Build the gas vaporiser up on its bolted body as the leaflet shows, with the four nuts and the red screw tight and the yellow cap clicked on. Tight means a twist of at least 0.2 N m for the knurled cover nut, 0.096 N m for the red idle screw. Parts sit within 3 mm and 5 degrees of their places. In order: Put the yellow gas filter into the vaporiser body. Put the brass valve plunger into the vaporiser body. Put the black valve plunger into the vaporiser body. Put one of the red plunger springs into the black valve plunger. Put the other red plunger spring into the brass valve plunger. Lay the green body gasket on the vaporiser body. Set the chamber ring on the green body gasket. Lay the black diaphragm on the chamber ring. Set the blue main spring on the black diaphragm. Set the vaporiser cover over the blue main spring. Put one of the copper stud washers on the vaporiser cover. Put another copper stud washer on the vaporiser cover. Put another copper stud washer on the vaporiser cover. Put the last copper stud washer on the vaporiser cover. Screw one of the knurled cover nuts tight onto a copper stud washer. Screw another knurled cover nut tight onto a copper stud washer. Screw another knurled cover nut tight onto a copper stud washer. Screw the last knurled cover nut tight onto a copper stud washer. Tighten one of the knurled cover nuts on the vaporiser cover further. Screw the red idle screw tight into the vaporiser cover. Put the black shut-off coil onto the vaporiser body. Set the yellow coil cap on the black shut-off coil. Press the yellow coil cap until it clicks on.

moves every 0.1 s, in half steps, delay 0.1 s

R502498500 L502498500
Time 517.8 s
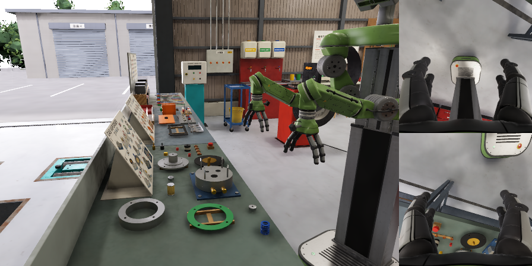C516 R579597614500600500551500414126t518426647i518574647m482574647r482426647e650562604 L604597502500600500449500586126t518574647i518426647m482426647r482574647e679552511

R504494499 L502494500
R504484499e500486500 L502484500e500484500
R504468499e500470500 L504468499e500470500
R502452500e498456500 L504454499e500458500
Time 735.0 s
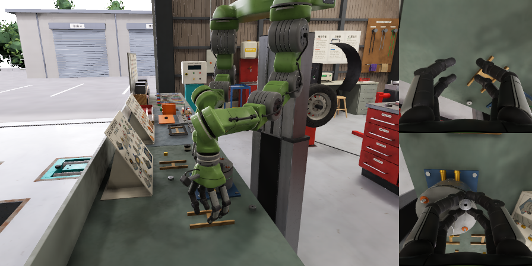C516 R506601488500600500402500479000t518492646i518507647m482508648r482492647e525541563 L507606415500600500435500576037t519527646i518474647m482474647r482527646e557542474

R500498502500592500500t500507496i500488494m500486493r500513494
R502498502500618500500t500512493i500482490m500480489r500520490
R500498502498624500500t500514493i500481490m500479489r500520490
R500498502498624500500
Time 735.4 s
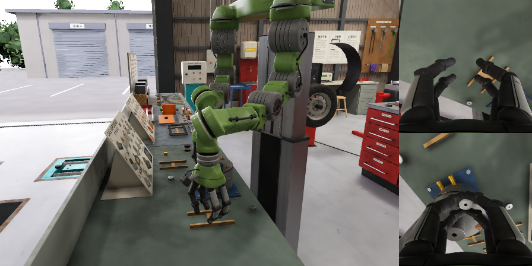C516 R506601488500600500405500532000t518494646i518505646m482506646r482496645e525544562 L507606415500600500435500576037t519527646i518474647m482474647r482527646e557542474

R500498502500622500500
R500498502500624500500
R500498502500624500500
R500498502500624500500
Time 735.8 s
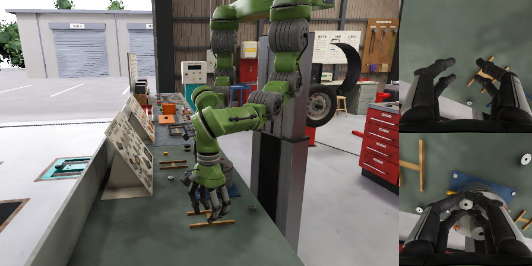C516 R506601488500600500465500594000t518494646i518504646m482505646r482498645e525547562 L507606415500600500435500576037t519527646i518474647m482474647r482527646e557542474

R501498504500624500500
R503498504500624500500
R503498504500622500500
R503498504502622500500
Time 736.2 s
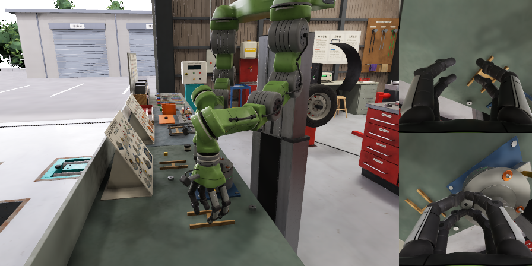C516 R506601488500600500550500587000t518494646i518504646m482505646r482498645e525551562 L507606415500600500435500576037t519527646i518474647m482474647r482527646e557542474

R502496502500624500500
R502498502500624500500
R502498502500624500500
R502498502500622500500
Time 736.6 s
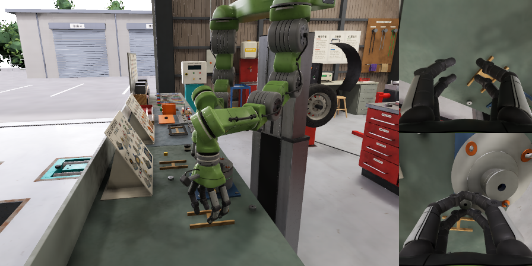C516 R506601488500600500598500517000t518495646i518502645m482505646r482498645e525554562 L507606415500600500435500576037t519527646i518474647m482474647r482527646e557542474

R502496502500624500500
R500496502500624500500
R500498502500624500500
R502498502500624500500
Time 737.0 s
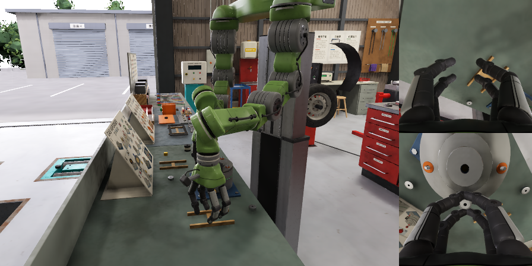C516 R506601488500600500576500435000t518495646i518501645m482505646r482498645e525557561 L507606415500600500435500576037t519527646i518474647m482474647r482527646e557542474

R502498502500622500500
R500498502500622500500
R500498502500624500500i500486492
R503498504500624500500
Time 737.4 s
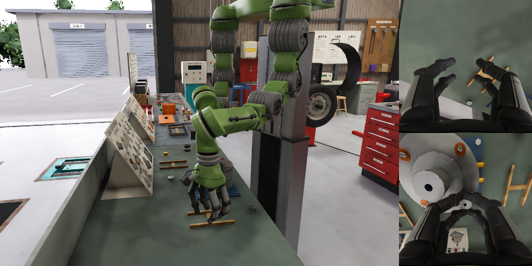C516 R506601488500600500500500400000t518494646i518501644m482505646r482498645e525559560 L507606415500600500435500576037t519527646i518474647m482474647r482527646e557542474

R502498502498624500500m500480489
R502498502498624500500
R502496502500616500500
R502496502500574500500
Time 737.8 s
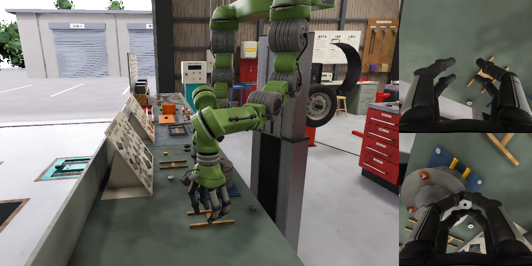C516 R506601488500600500422500437000t518494646i518501644m482505647r482499644e524561560 L507606415500600500435500576037t519527646i518474647m482474647r482527646e557542474

R502498502500530500500
hold
hold
R502494502t500512494r500515492
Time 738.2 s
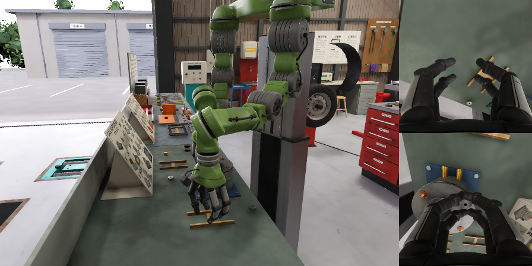C516 R506601488500600500406500466000t518494646i518501644m482506647r482499644e524562559 L507606415500600500435500576037t519527646i518474647m482474647r482527646e557542474

R502490502500490500500t500508496i500491495m500485492r500509495
R502486502500452500500t500500499i500502500m500497497r500498500
R502482502498412500500t500495501i500509502m500505500r500491502
R502482502498388500500t500494501i500509502m500508501r500490502
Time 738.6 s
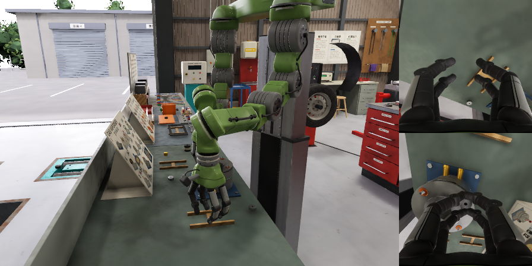C516 R506600488500600501411500455000t519495646i518503645m482504646r482498645e524561559 L507606415500600500435500576037t519527646i518474647m482474647r482527646e557542474

R502488502500382500500m500508501
R500494502502382500500m500503500
R498498502500384500500i500501500r500499500e498480502
R498498502500384500500
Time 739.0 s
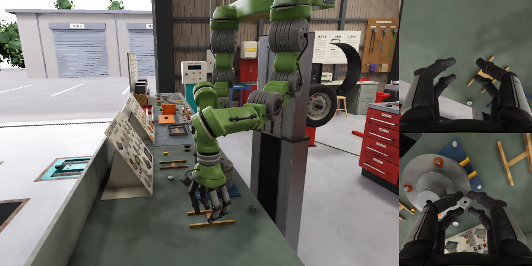C516 R506597488500600500471500404006t519489647i518511647m482512646r482488647e524558559 L507606415500600500435500576037t519527646i518474647m482474647r482527646e557542474

R499500504500384500500
R501498504500384500500
R501498504500384500500
R503498504500384500500
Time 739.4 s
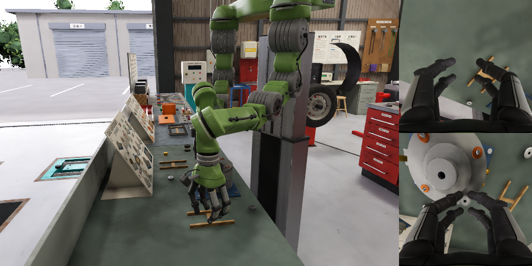C516 R506597488500600500551500414007t519489647i518512647m482512646r482488647e525555560 L507606415500600500435500576037t519527646i518474647m482474647r482527646e557542474

R500500502500384500500
R500500502500384500500
R500498502500384500500
R501498504500384500500
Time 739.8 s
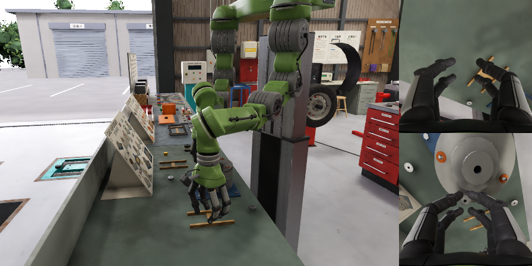C516 R506597488500600500598500480007t519489647i518512647m482512646r482488647e525552561 L507606415500600500435500576037t519527646i518474647m482474647r482527646e557542474

R503498504500384500500
R501498504498384500500e501478504
R501500504500384500500
R501498504500384500500
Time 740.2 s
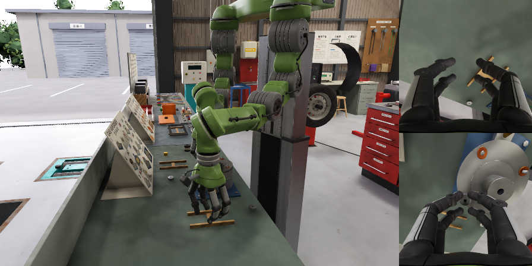C516 R506597488500600500581500558007t519489647i518512647m482512646r482488647e525549561 L507606415500600500435500576037t519527646i518474647m482474647r482527646e557542474

R500498502500384500500
R500498502500386500500
R500498502498384500500
R501500504500384498500
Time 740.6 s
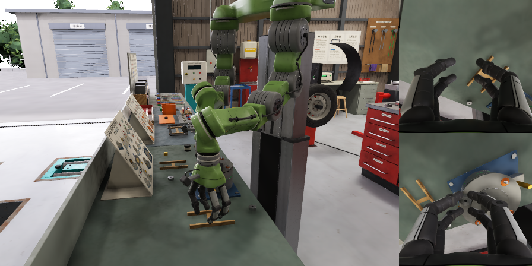C516 R506597488500600501512499599007t519489647i518512647m482512646r482488647e525545562 L507606415500600500435500576037t519527646i518474647m482474647r482527646e557542474

R501500504500384500500
R500498502500384500500
R502500502498384500500
R501504504500384500500
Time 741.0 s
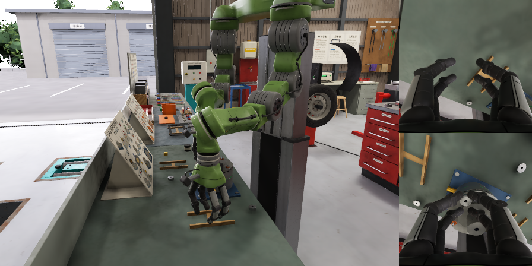C516 R506597488500600500435500576007t519489647i518512647m482512646r482488647e525542562 L507606415500600500435500576037t519527646i518474647m482474647r482527646e557542474

R501510504500384500500
R500514502500384498500
R500514502500392498500
R500508502498430500500
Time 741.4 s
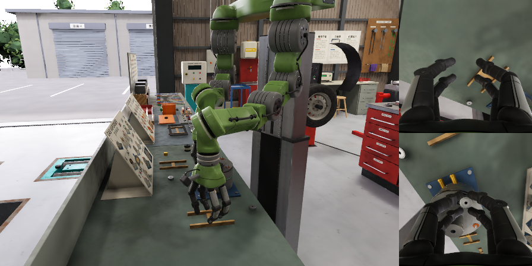C516 R506599488500600500400500504007t519489647i518512647m482512646r482488647e525540563 L507606415500600500435500576037t519527646i518474647m482474647r482527646e557542474

R501502504498472500500
hold
R499500506500500500500r500501500
hold
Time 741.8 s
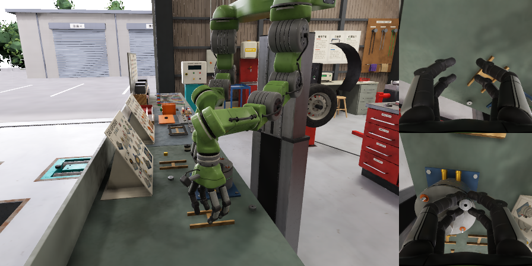C516 R506600487500600500404500473007t519489647i518512647m482512646r482488647e525539563 L507606415500600500435500576037t519527646i518474647m482474647r482527646e557542474

Rt500503500i500497500m500498500
Rt500505500i500495500m500496500r500500499
Rt500505500i500495500m500496500r500500499
Rt500504500i500495500m500495500r500499500
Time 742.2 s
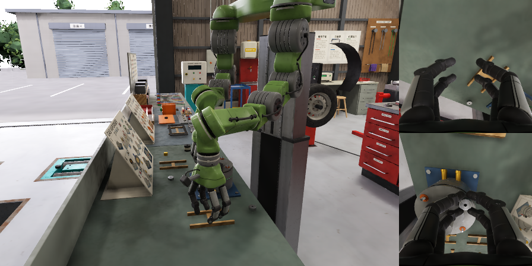C516 R506600487500600500404500473000t519492647i518509647m482511647r482488646e525539562 L507606415500600500435500576037t519527646i518474647m482474647r482527646e557542474

R501500506500508500500t500503500i500496500m500494500
R504500507500548500500t500501499i500498499m500498499r500501500
R503500505498594500500t500504498i500494497m500494497r500505498
R503500504498618500500t500506497i500491495m500492495r500508497e500514500
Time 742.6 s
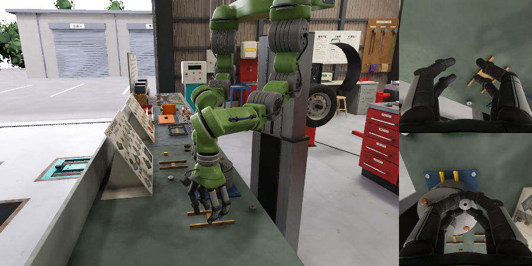C516 R506601488500600501400500494000t519494647i518507647m482509647r482488646e525539563 L507606415500600500435500576037t519527646i518474647m482474647r482527646e557542474

R500500502500624500500t500512495i500484492m500485493r500514494
R500498502500624500500t500515493i500479489m500482491r500516492
R500498502500624500500
R500498502500624500500
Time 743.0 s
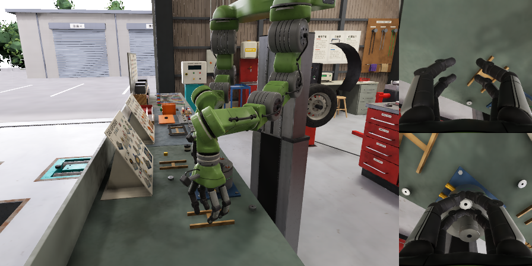C516 R506601488500600500432500573000t519495646i518506646m482505645r482494644e525543563 L507606415500600500435500576037t519527646i518474647m482474647r482527646e557542474

R500498502500624500500
R502498502500624502500
R502498502500624502500
R502498502500622500500
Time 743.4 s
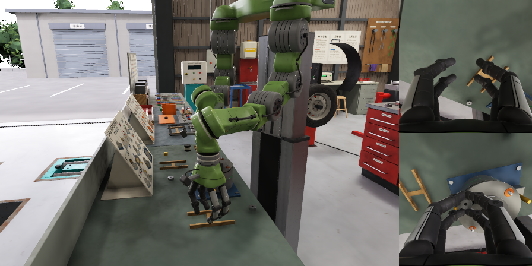C516 R506601488500600500524500597000t519495646i518506646m482505645r482494644e525547562 L507606415500600500435500576037t519527646i518474647m482474647r482527646e557542474

R500498502500622500500
R502498502500624500500
R502498502500624500500
R502498502500624500500
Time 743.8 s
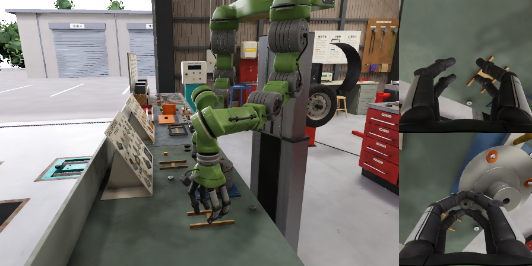C516 R506601488500600500584500554000t519495646i518506646m482504645r482494644e525550562 L507606415500600500435500576037t519527646i518474647m482474647r482527646e557542474

R502498502500624500500
R502498502500624500500
R502498502500622500500
R500498502500624500500
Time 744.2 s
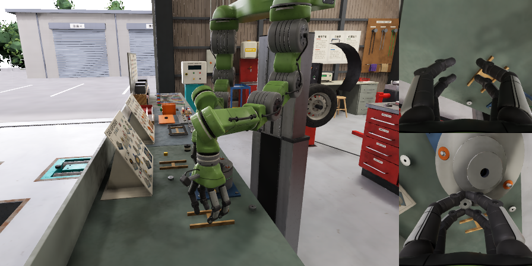C516 R506601488500600500595500469000t519495647i518505646m482504645r482493644e525553561 L507606415500600500435500576037t519527646i518474647m482474647r482527646e557542474

R500498502500624500500
R500498502500624500500
R502498502500622500500
R502498502500624500500
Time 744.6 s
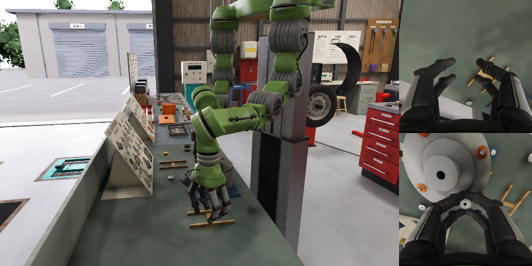C516 R506601488500600500537500407000t519495647i518505646m482504645r482493644e525556561 L507606415500600500435500576037t519527646i518474647m482474647r482527646e557542474

R502498502500622500500
R503498504500622500500
R503498504500624502500
R502496502500624502500
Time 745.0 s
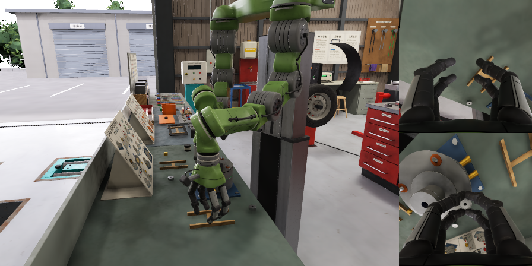C516 R506601488500600500453500412000t519495647i518505646m482504645r482494644e524559560 L507606415500600500435500576037t519527646i518474647m482474647r482527646e557542474

R502498502500616500500
R502498502498574500500
R503498504498530500500r500514493
hold
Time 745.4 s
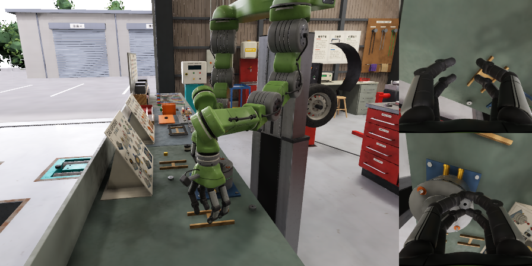C516 R506601488500600500409500459000t519495647i518505646m482505645r482494644e524561559 L507606415500600500435500576037t519527646i518474647m482474647r482527646e557542474

hold
R502494502
R502490502500492500500t500509495i500486493m500489494r500509496
R502486502500450500500t500500498i500497498m500499499r500501500
R502484502498406500500t500494500i500505500m500506501r500495502
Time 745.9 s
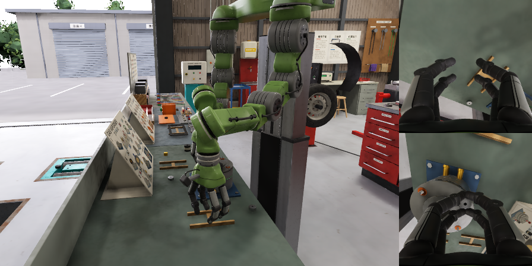C516 R506600488500600500409500459000t519495647i518506646m482505645r482494645e524560559 L507606415500600500435500576037t519527646i518474647m482474647r482527646e557542474

R502486502498382500500i500506500m500506501e500476502
R501490504500378500500
R501492504500378500500
R501496504500376500500
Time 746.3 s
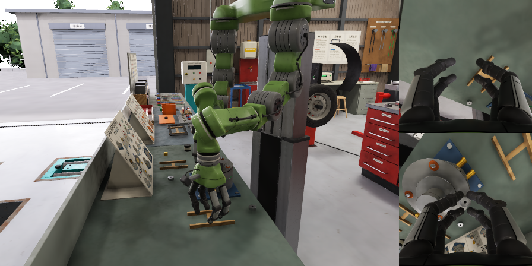C516 R506598488500600500461500408005t519489647i518511646m482510646r482490646e524557560 L507606415500600500435500576037t519527646i518474647m482474647r482527646e557542474

R498500502500378500500
R500500502500378500500
R500498502500378500500
R503498504500378500500
